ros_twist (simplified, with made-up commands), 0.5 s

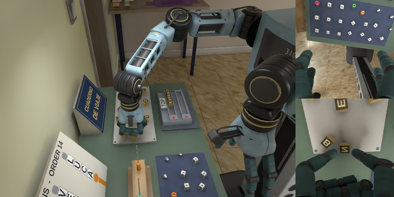R 560 -62 918, 0 0 -100, -99 17 0, 24, tips 19 -20 131, 19 20 131, -19 -19 81, -19 12 105. L 360 242 1091, 0 0 -100, 0 -100 0, 112, tips 19 66 131, 19 -66 131, -19 -66 131, -19 66 131. Base. Camera 607 480 1504, -15 -77 -62, -98 21 -3

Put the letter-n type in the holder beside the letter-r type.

right_twist: {linear: {x: 0.000, y: 0.001, z: -0.038}, angular: {x: 0.00, y: 0.00, z: 0.00}}
right_gripper: {position: 0.024}
right_thumb: {thumb_x: 0.000, thumb_y: 0.000, thumb_z: 0.000}
right_index: {index_x: 0.000, index_y: 0.000, index_z: 0.000}
right_middle: {middle_x: 0.000, middle_y: 0.000, middle_z: 0.000}
right_ring: {ring_x: 0.000, ring_y: 0.000, ring_z: 0.000}
left_twist: {linear: {x: 0.000, y: 0.000, z: 0.000}, angular: {x: 0.00, y: 0.00, z: 0.00}}
left_gripper: {position: 0.112}
left_thumb: {thumb_x: 0.000, thumb_y: 0.000, thumb_z: 0.000}
left_index: {index_x: 0.000, index_y: 0.000, index_z: 0.000}
left_middle: {middle_x: 0.000, middle_y: 0.000, middle_z: 0.000}
left_ring: {ring_x: 0.000, ring_y: 0.000, ring_z: 0.000}
cmd_vel: {linear: {x: 0.000, y: 0.000}, angular: {z: 0.000}}
